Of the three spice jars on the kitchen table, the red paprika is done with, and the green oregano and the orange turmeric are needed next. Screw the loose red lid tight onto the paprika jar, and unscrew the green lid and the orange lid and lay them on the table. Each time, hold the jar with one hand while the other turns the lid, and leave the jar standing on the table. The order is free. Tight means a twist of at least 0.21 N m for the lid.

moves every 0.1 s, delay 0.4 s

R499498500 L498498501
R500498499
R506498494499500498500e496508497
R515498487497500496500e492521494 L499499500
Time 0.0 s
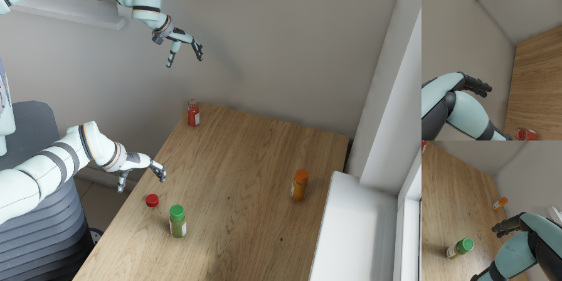C542 R457689420500600500591500541081t513490603i518589604m503590605e409621344 L478670525500600500409500458081t513510603i518411604m503410605e399610561

R524501479496500495500e488535492
R527506475495499496500e487550495
R526514478496495499500e488562500
R522523488497491502500e494572510
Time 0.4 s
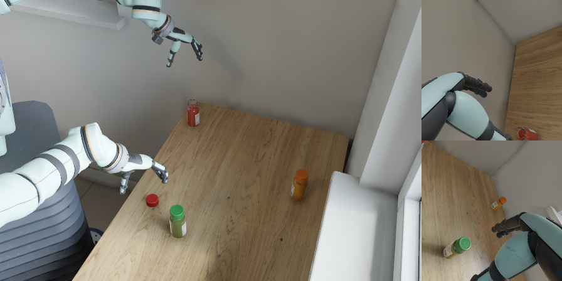C542 R460689417503600498591498542081t513490603i518589604m503590605e407625343 L478670525500600500409500458081t513510603i518411604m503410605e399610561

R518529503499486503500e500575521
R512533520501481504500e506572532
R507531533502477504500e509563538
R503525539504477502500e511550540
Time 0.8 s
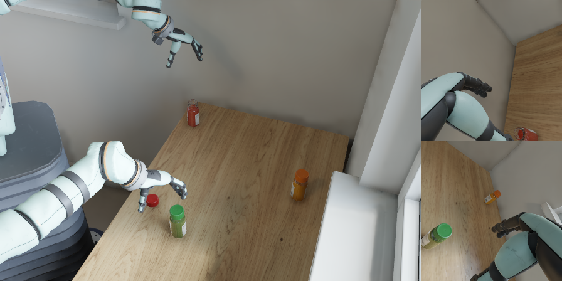C542 R472696407504600493588500548081t513490603i518589604m503590605e402651343 L478670525500600500409500458081t513510603i518411604m503410605e399610561

R500518537504481501500e509537534
R498509527503487500500e507522524
R498503513502494499500e503510512
R498499504501498499500e501503504
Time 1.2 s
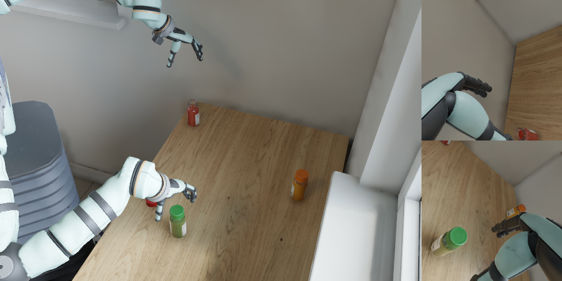C542 R476710420500600497568502574081t513490603i518589604m503590605e406679358 L479670525500600500409500458081t513510603i518411604m503410605e399610561

hold
hold
hold
R499499500
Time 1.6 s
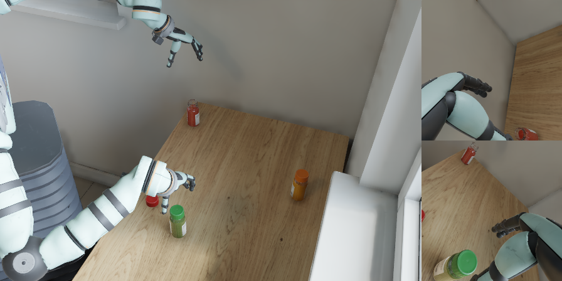C542 R476713427500600500558500582081t513490603i518589604m503590605e407684365 L478670525500600500409500458081t513510603i518411604m503410605e399610561

R499498500
L498498501
Re503501499 L498497500e500502500
Re504503498 Le501503501
Re505505498 Le501504501
R499497500e506505497 L499497501e501504501
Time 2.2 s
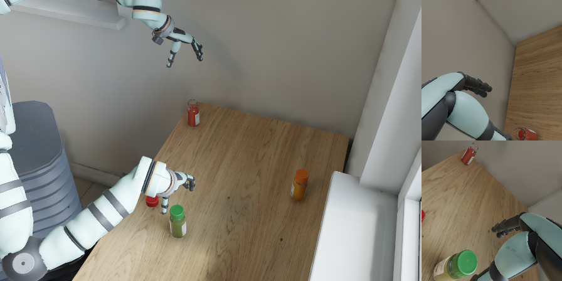C542 R476713427500600500558500581081t513490603i518589604m503590605e407684365 L478670525500600500409500458081t513510603i518411604m503410605e399610561

R499497500e507505496 Le501506502
Re508506496 Le501507502
Re509507495 Le501507502
Re510507495 L498497500e501508502
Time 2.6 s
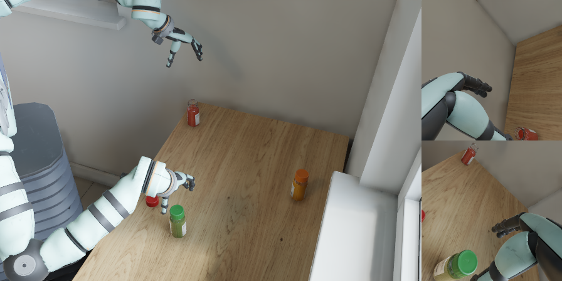C542 R476713427500600500558500581081t513490603i518589604m503590605e409686363 L478670525500600500409500458081t513510603i518411604m503410605e399611561

Re511507494 Le501509502
Re511507494 Le501509502
R499497500e511507494 Le502510503
Re511506494 Le502510502
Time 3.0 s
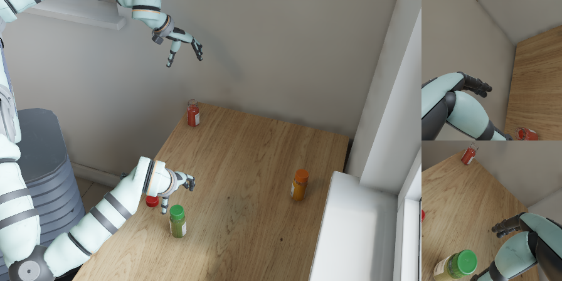C542 R476713427500600500558500581081t513490603i518589604m503590605e412689361 L478670525500600500409500458081t513510603i518411604m503410605e400614563

Re511506494 Le502511502
Re511506495 Le502512502
Re511505495 Le502512502
Re511505495 Le503512502
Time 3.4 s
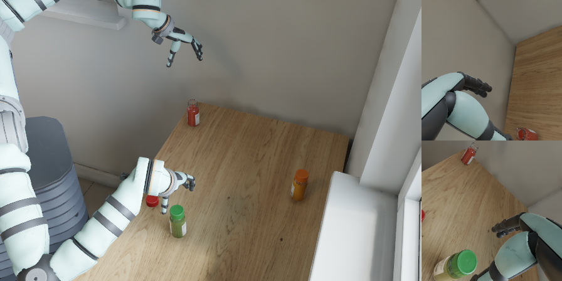C542 R476712427500600500558500581081t513490603i518589604m503590605e416692358 L478670525500600500409500458081t513510603i518411604m503410605e400618564

R498498501e511506496 Le503513502
Re510507497 Le503514502
Re510507498 Le503514501
R499499500e509506498 Le503513501
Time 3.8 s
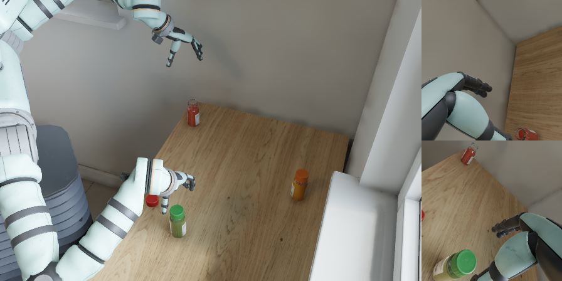C542 R476712427500600500558500581081t513490603i518589604m503590605e420694355 L478670525500600500409500458081t513510603i518411604m503410605e400623565

Re508506499 L498499501e503512501
Re508506500 Le503510500
Re507505500 Le503510500
Re506504500 L499500500e504509500
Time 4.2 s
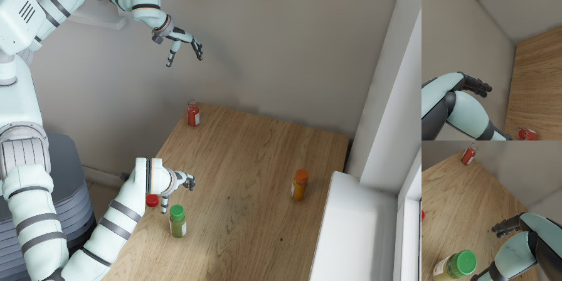C542 R476712427500600500558500581081t513490603i518589604m503590605e424697354 L478670525500600500409500458081t513510603i518411604m503410605e401629566

Re505504501 Le503508500
R499500500 L499500501
Re504502501 Le503505500
hold
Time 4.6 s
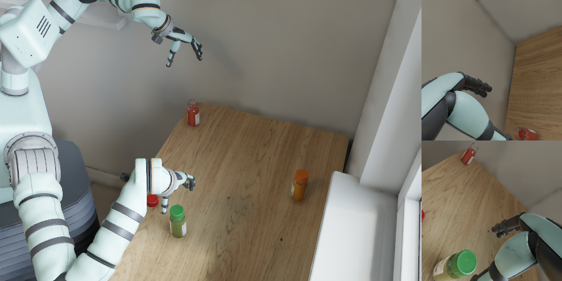C542 R476712427500600500558500581081t513490603i518589604m503590605e426700353 L478670525500600500409500458081t513510603i518411604m503410605e402633567

hold
R499499501
hold
hold
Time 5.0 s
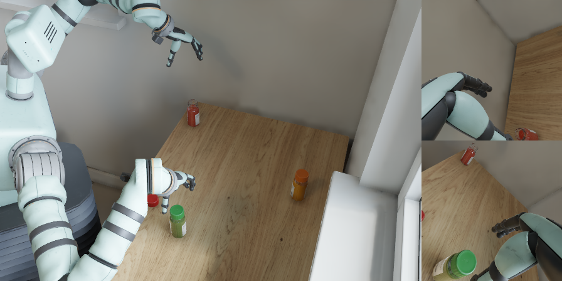C542 R476713427500600500558500581081t513490603i518589604m503590605e427701353 L478670525500600500409500458081t513510603i518411604m503410605e402634567

R498506500t500501500i500499500m500499500 L493506500496497504500t500499500i500501500m500501500
R497514501499500500500t500505501i500495501m500495500 L486516499492492510500t500494501i500506501m500507500
R496523501t500504501i500495501 L478528499486487518500t500489501i500512501m500512500
R497527501t500508501i500493501m500495500e493522504 L470538498481482525500t500492501i500507501m500511500
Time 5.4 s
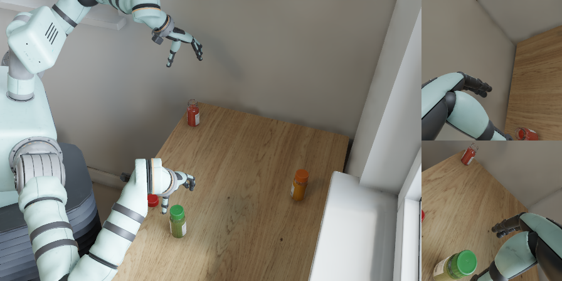C542 R476713427500600500558500581081t513490603i518589604m503590605e427701353 L478670525500600500409500458081t513510603i518411604m503410605e402634567

R498522501i500494500m500495500e495520505 L465540495479479529500t500494500i500505500m500505500
R498514501t500506500m500495500 L463538493479477532500t500497500
R498506500t500504500i500496500m500495500 L463531490480476534500t500489501i500508501m500503500
Rt500504500i500495500m500495500 L464524487482476536500t500498500i500501500m500501500
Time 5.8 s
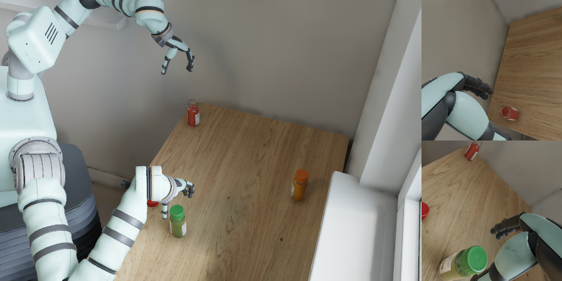C542 R476722427500600500558500581077t513494604i518583605m503585605e424707354 L469682523477595478422469445068t513501605i518421606m503421605e404639570

Rt500505500i500495500m500495500 L467517485485476537500t500490500i500506500m500504500
Ri500495500m500495500 L471511484487476538500t500504499i500498499m500499500
Rt500504500i500495500m500495500 L476505483489477539500m500499500
Rt500504500i500495500m500495500 L481500482490478540500m500499500
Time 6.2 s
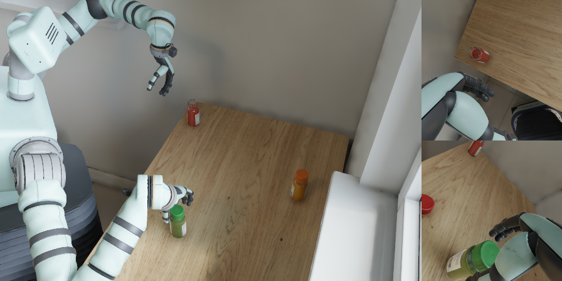C542 R475726428500600500558500581064t513501605i518577605m504579605e422711354 L452695518451564441471424441057t513494605i518426606m503423605e407652576

Rt500504500i500495500m500495500 L487495482492480541500t500503500
Rt500504500i500495500m500495500 L492492482494482542500
Rt500504500i500495500m500495500 L499490481496484543500
Rt500504500i500495500m500495500 L505490481497485544500
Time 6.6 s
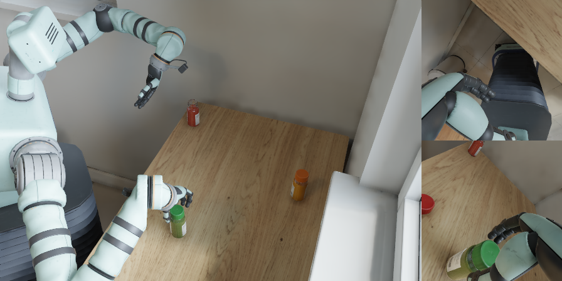C542 R475726427500600500558500581054t513506605i518571605m504573605e422711354 L442697509452523415538418456061t513497604i518424605m503423605e410665578

Rt500504500i500495500m500495500 L511490481499487545500
Rt500504500i500495500m500495500 L517490481500490545500e512521483
Rt500504500i500495500m500495500 L522492480500493545500e513517479
Rt500504500i500495500m500495500 L526494478501495545500
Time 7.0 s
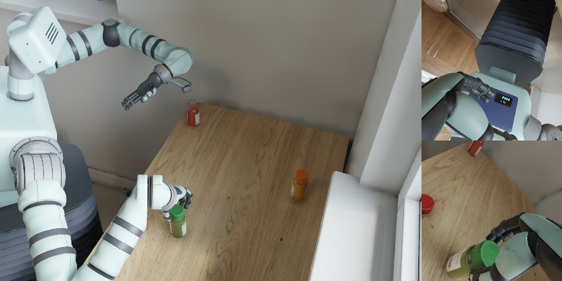C542 R475726427500600500558500581043t513510605i518565605m504567605e422711354 L443692501471492405588459476062t513498604i518424605m503423605e414678576

Rt500499500i500499500m500495500 L530496476503497546500
Rt500501500i500499500m500499500 L532499475503499546500
Rt500511498i500493498m500498499 L533502473504500546500
Rt501522495i500487496m500495498 L533504473505501546500e511507470
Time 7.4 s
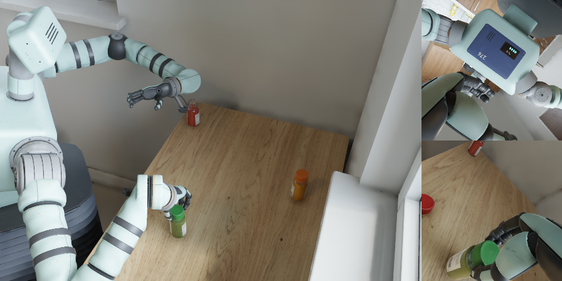C542 R475726427500600500558500581035t513513605i518560606m504562605e422711354 L453688491491482402596524487062t513498604i518424605m503423605e419685567

Rt502528492i499483495m500492497 L533507475505502546500e509504474
Rt502526493 L533510479505501546500e506503480
Rt503526493i499483495m500490497 L533515488504499546500e502503490
L532518498504497546500
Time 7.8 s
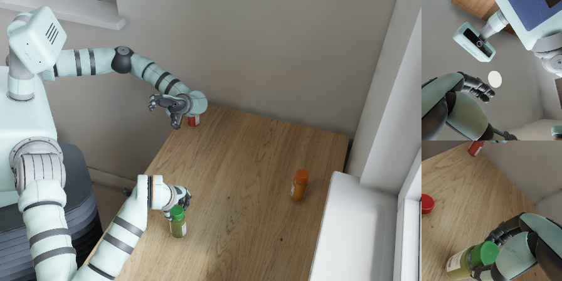C542 R475726427500600499558500581032t513515604i518559605m504561605e422711354 L468689480501487401558581490062t513498604i518424605m503423605e424690555

L529524509503495546500
L526529519502493546500
L522534528500492546500e493493522
L516538534499491546500e492490524
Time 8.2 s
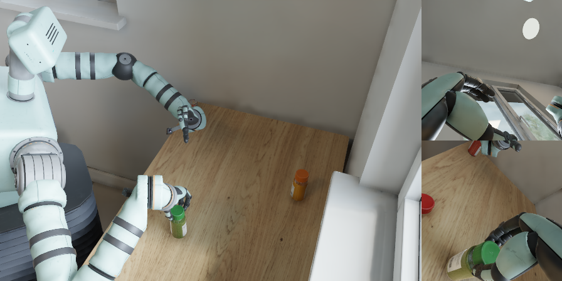C542 R475726427500600500558500581031t513515604i518558605m503560605e422711354 L483696474506496400492600496062t513498604i518424605m503423605e426690550

L507541538498490545500e489489527
L499543541497490544500e488489528
L491541540495491541500e487488525
L487538537495491538500e488488521
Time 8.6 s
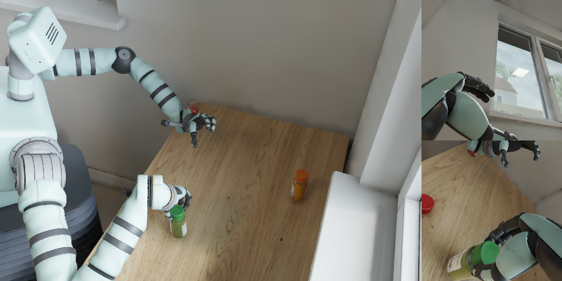C542 R475726427500600500558500581031t513515604i518558605m503560605e422711354 L494711485516504401431572492062t513498604i518424605m503423605e423687559

L488528528496493528500e491490514
L491518518498496518500
L495508509500498509500
hold
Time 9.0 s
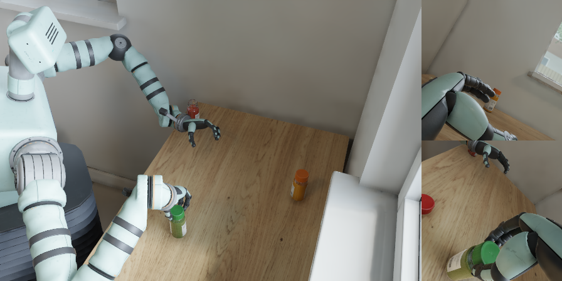C542 R475726428500600500558500581031t513515604i518558605m503560605e422711354 L492730502525510404404517477062t513498604i518424605m503423605e417682571

hold
hold
hold
hold
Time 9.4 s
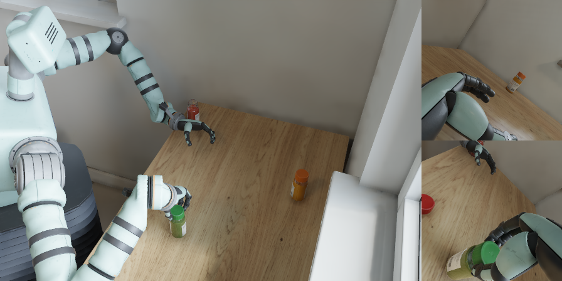C542 R475726427500600500558500581031t513515604i518558605m503560605e422711354 L490736507527512405404500472062t513498604i518424605m503423605e415680573

R498497500t501526492 L498497500
L498496500
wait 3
R499493503500501500500
R500488507500503500500
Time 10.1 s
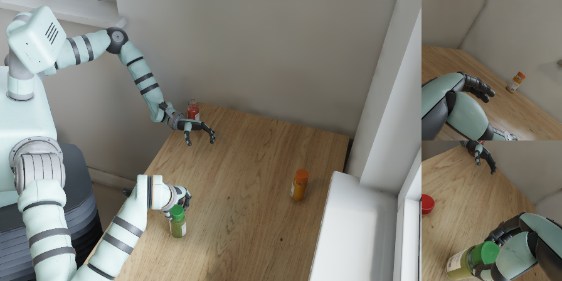C542 R475726427500600500558500581031t513515604i518558605m503560605e422711354 L490735507527512405404500472062t513498604i518424605m503423605e415680574

R503486518500508500500
R507486531500514500500
R508490538500517500500e541459512
R508494540500518500500e544456521
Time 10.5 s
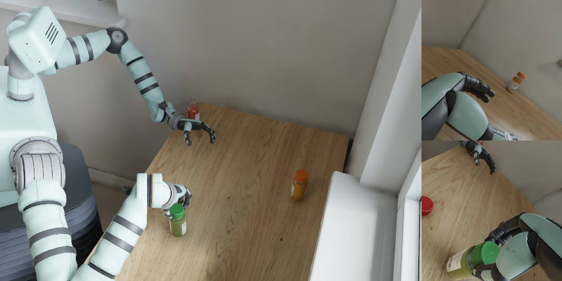C542 R476724429500600500560500580031t513515604i518558605m503560605e424708354 L490735507527512405404500472062t513498604i518424605m503423605e415680574

R509496539501519500500e545470529
R511497540501521499500e550502543
R511498545501522499500e553521554
R511497551501523499500e552517566
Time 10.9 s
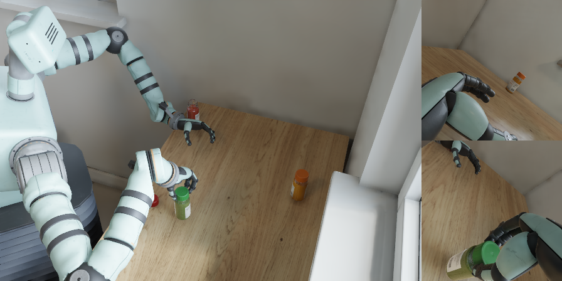C542 R479721444499600498577502564031t512516604i518558605m503560605e441690360 L490735507527512405404500472062t513498604i518424605m503423605e415680574

R512497558501526499500
R513497563500527499500
R513498562500527498500
R511502554500525498500
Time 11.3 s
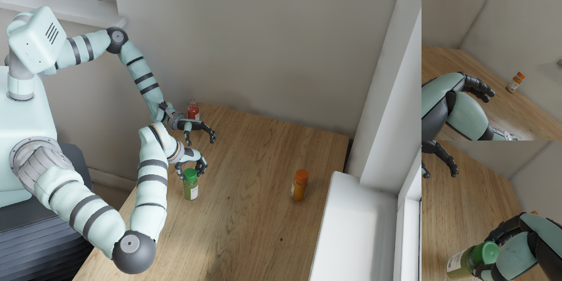C542 R485721463498600500594502535031t512516604i518558605m503560605e463693382 L490735507527513405404500472062t513498604i518424605m503423605e415680574

R508506540500518499500
R504508526501511499500
R501508512501506499500e500501517
R499505504e500499506
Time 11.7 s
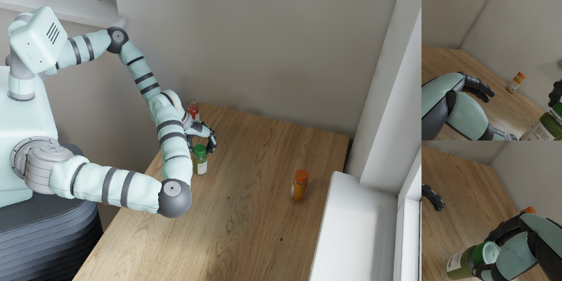C542 R492722488499600499600501495031t512516604i518558605m503560605e476688415 L490735507527512405404500472062t513498604i518424605m503423605e415680574

hold
hold
hold
hold
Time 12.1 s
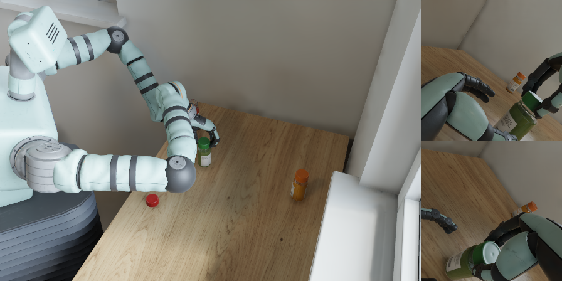C542 R493726495499600500599501484031t512516604i518558605m503560605e477686424 L490735507527512405404500472062t513498604i518424605m503423605e415680574

L500499494t500496500i500505500m500504500
L502500486t500495500i500506500m500505500
L504501478t500495500i500506500m500505500
L505502472t500495500i500506500m500505500e512508480
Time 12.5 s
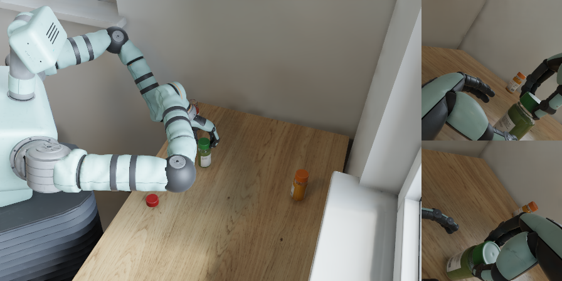C542 R493726495499600500599501484031t512516604i518558605m503560605e477686424 L490735507527512405404500472062t513498604i518424605m503423605e415680574

L506503469t500495500i500506500m500505500e513508476
L507502469500500500500i500505500m500505500e512509476
L506501473t500496500i500505500m500505500
L504501479t500496500i500505500m500505500
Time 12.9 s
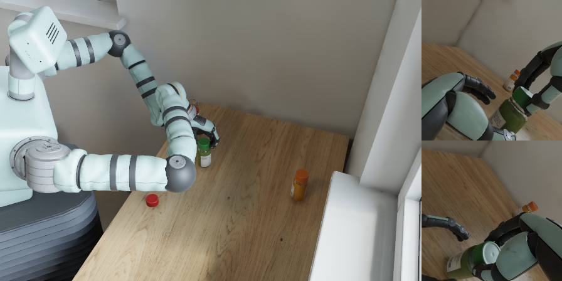C542 R493726495499600500599501484031t512516604i518558605m503560605e477686424 L492736499527512405404500473051t513493604i518430605m504429605e419682568

L502500487t500496500m500505500
L501499494t500496500i500505500m500505500
Lt500496500i500504500m500505500
Lt500496500i500504500m500505500
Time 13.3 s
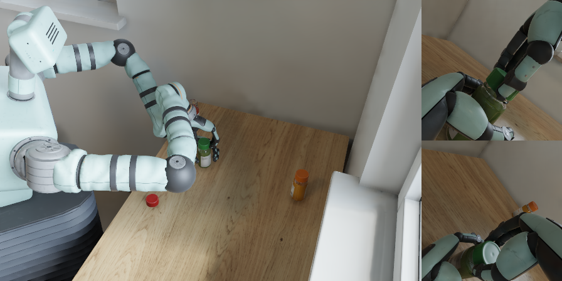C542 R493726495499600500599501484031t512516604i518558605m503560605e477686424 L495738487527512404404500473040t513488604i518437605m504435605e423685560

Lt500496500i500504500m500505500
Lt500495500i500504500m500505500
Lt500495500i500504500m500505500
Lt500501500i500499500m500505500
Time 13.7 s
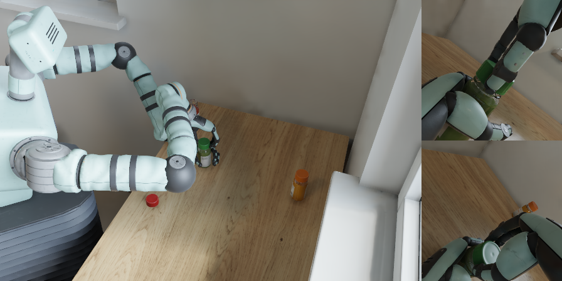C542 R493726495499600500599501484031t512516604i518558605m503560605e477686424 L496738485527512405404500473030t513484605i518442605m504441605e423686558

Lm500505500
Lm500505500
Lm500505500
Lm500505500
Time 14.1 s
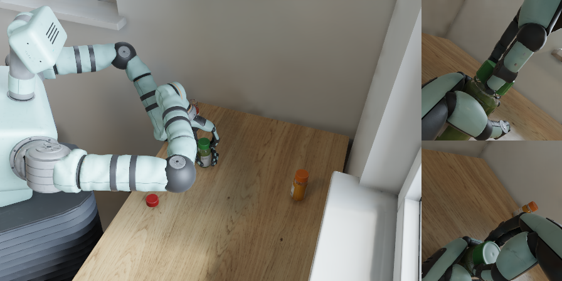C542 R493726495499600500599501484031t512516604i518558605m503560605e477686424 L496738485527512405404500473022t513480605i518445605m504447605e423685558

Lm500506500
Lm500506500
Rt503526493i499483495m501490497 Lt500489498i500505499m500502498
Lt502473492i499516495m500506496
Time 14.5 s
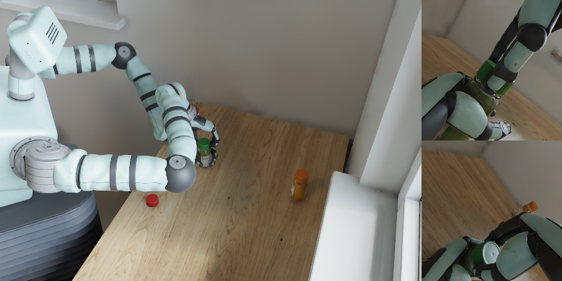C542 R493726495499600500599501484031t512516604i518558605m503560605e477686424 L496738485527512405404500473023t513483605i518443605m504452606e423685558

Lt504461482i499525489m501510492
Lt505466481i499523488m501510493
Lt503475487i499520490m501511494
Lt503480490i499517492m501508497
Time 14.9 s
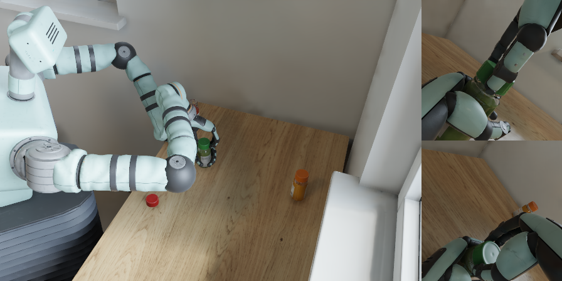C542 R493726495499600500599501484031t513515604i517559605m503560605e477686424 L496738485527512405404500473009t513474603i517448604m504458604e423685558

Rt501531490i500479493m501489496
Rt503541482i500472488m501485494 Lt503479489
R499498500500499500500t503543481i499471488 L498499500
Rt504544479i499469487m500483493 L498500500
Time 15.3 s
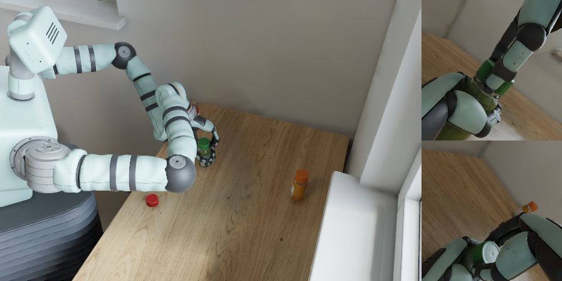C542 R493726495499600500599501484031t514515604i517559605m503560605e477686424 L496738485527512405404500472000t514463599i518456601m504464600e423686558

R499497500500498500500i501470487 L499500500
R498497500500493499500
R498497500500486499500
R498497500500478500500 Lt502478488m500507495
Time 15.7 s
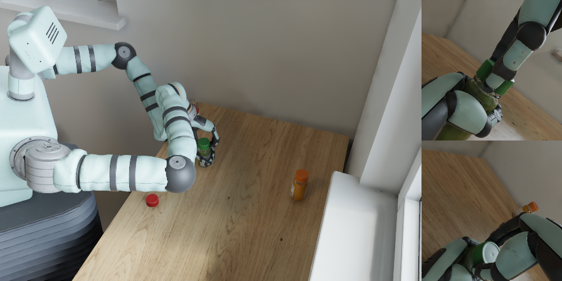C542 R493726495499600500599501485030t514516604i517558605m504559605e477686424 L496738485527512405404500472000t514463599i517456601m504464601e423686558

R497497500500471500500t500544479i501469486
R497497500500467500500 L498500499
R497497501500468500500t494543479
R497497501501474500500t490542480i502467485
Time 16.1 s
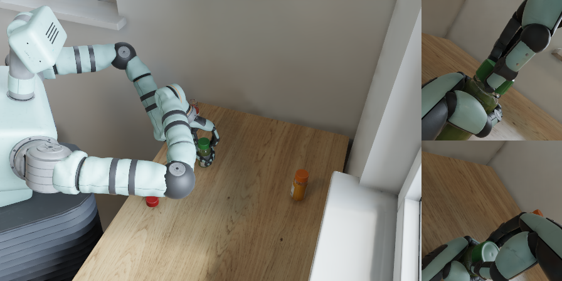C542 R493726495499600500600501505029t519516604i515558605m503558605e476691420 L496738485528513405404500472000t514463599i517456601m504464601e423686558

R497497501501481500500t487541480 Lt501479489
R497497502500489500500t485541480
hold
R497497501t485542479
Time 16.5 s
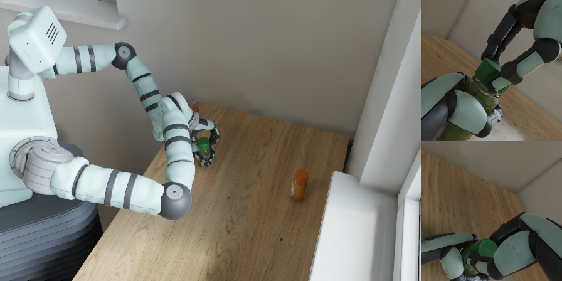C542 R493726495500600499589500546026t527519604i514559606m502556605e474698411 L496738486529513405404500471000t515463599i517456601m504465600e423686558

hold
R499498500500498501500t495541481i500471487m502483493
R499498499500490501500t501536487i500477491m501485495
R499498498500480500500t506531490i499482493m501486495
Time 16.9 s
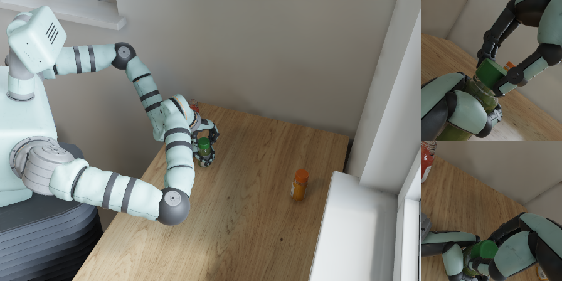C542 R493726495500600500584500554030t513516605i516558606m502559605e474699410 L496738485528512405404500472000t514463599i517456601m504465600e423686558

R499497498499465500500t510528492i498487495m499488496e495512489
R498498498499453500500t511525495i497490497
R499498498499447500500t510521496i498491497m499490497 Lt500479490i499517491
R499497498499445500500
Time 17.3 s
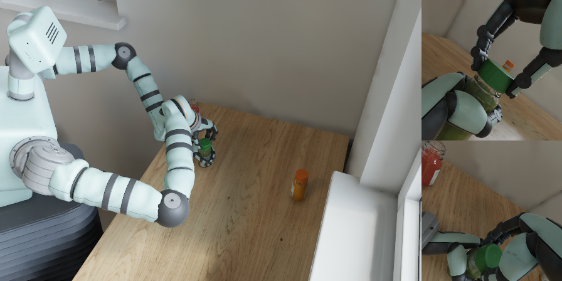C542 R492726496500600500575500566028t499516603i520553605m505560605e473701407 L496738485527513405404500473000t514463599i517456601m504465600e423686558

R499498498500445501500i499488496e503505521
R499498498500445501500
R499497499499445500500 Li498516492m500507496
R499497499499448500500
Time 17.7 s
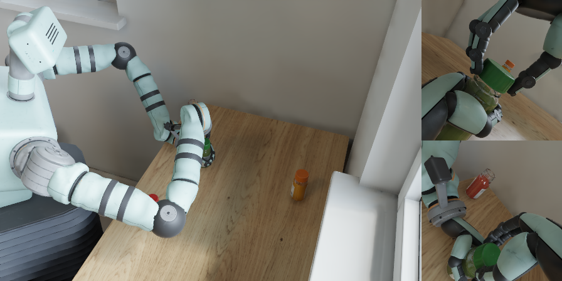C542 R492726495501600499508501600031t509514604i518557605m504560605e471704406 L496738485527513405404500473000t514464599i518456601m504465600e423686558

R500497499500459500500
R500497499500472500500
R499497499499486500500
R499497500t502522495m500491497
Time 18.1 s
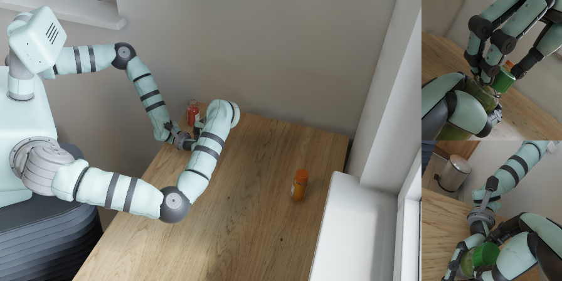C542 R492726494500600500433500574031t510514604i518557605m504560605e474702419 L496738485527513405404499473000t514464599i518456601m504465600e423686558

R499497500499499499500
hold
Rt502517497i499490497m500493498
Rt500506499i500496499m500498499
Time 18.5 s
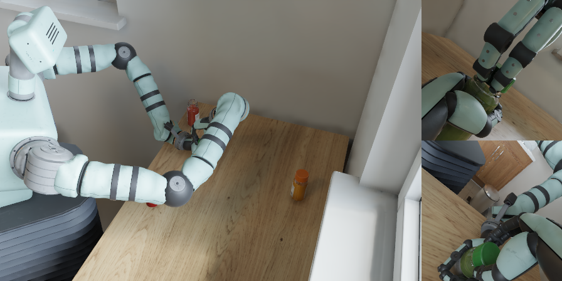C542 R492726494500600500416500555031t510515604i518557605m504560605e475699424 L496738485527512405404499473000t514464599i518456601m504465600e423686558

Rt500499500i500501500m500501500
R499497500500499500500i500501500m500501500
R499497500500500500500t500498500i500501500m500502500
R499498501500509500500t500498500i500502500m500502500
R500498501499520500500t500495500i500507500m500505500
R500498501499535500500t501494500i499512500m500508500e496513480
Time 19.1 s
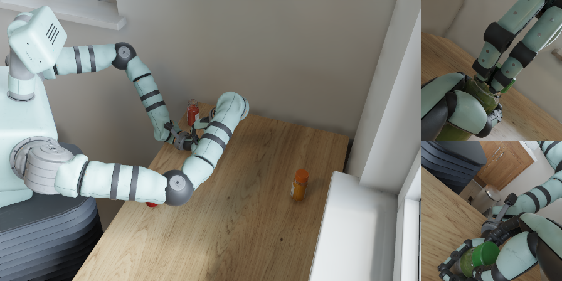C542 R492726494501600500416500554034t511513605i519559606m504561605e475699424 L496738485527512405404500473000t514464599i518456601m504465600e423686558

R500498502500547500500t501497500m499506500
R500498501501553500500i499505500m499504500 Lt500479490m500507495
R500499501501555500500
R500499501501555500500i500499500e495500478
